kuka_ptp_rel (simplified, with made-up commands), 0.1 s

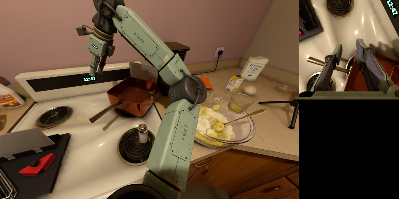R joints 48 107 -51 86 -64 99 -11, 723 74 1182, 21 45 -87, 91 -41 0, 30. Torso joints 617. Base. Camera 238 -26 1359, 75 -23 -62, -30 -95 0

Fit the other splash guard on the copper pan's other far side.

PTP_REL {A1 -1.27, A2 0.28, A3 -0.15, A4 2.04, A5 0.38, A6 -1.06, A7 1.41}
